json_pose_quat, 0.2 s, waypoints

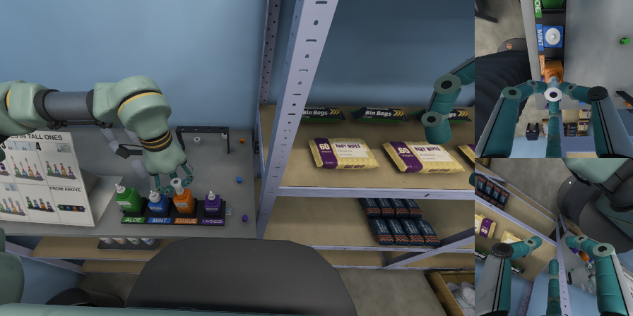R 229 -220 1314, 0 0 -100, -8 100 0, 45, tips 0 -31 147, 26 15 146, -26 15 146. L 373 176 1022, 0 0 -100, 87 50 0, 23, tips 0 19 145, 17 -10 145, -17 -10 146. Base. Camera 103 2 1442, 65 2 -76, 4 -100 0
{"right": {"position": [0.229, -0.220, 1.314], "rotation": [0.001, -0.041, 0.999, -0.001], "gripper": 0.045, "thumb": [0.000, -0.031, 0.147], "index": [0.026, 0.015, 0.146], "middle": [-0.026, 0.015, 0.146]}, "left": {"position": [0.373, 0.176, 1.022], "rotation": [0.001, -0.500, -0.866, -0.002], "gripper": 0.023, "thumb": [0.000, 0.019, 0.145], "index": [0.017, -0.010, 0.145], "middle": [-0.017, -0.010, 0.146]}, "base": [0.000, 0.000, 0.000]}

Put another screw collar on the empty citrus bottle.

{"right": {"position": [0.228, -0.220, 1.315], "index": [0.026, 0.016, 0.147], "middle": [-0.026, 0.016, 0.147]}, "left": {"position": [0.373, 0.176, 1.016], "rotation": [0.000, -0.500, -0.866, -0.003], "gripper": 0.008, "thumb": [0.000, 0.006, 0.139], "index": [0.000, 0.000, 0.136], "middle": [0.001, 0.000, 0.136]}}
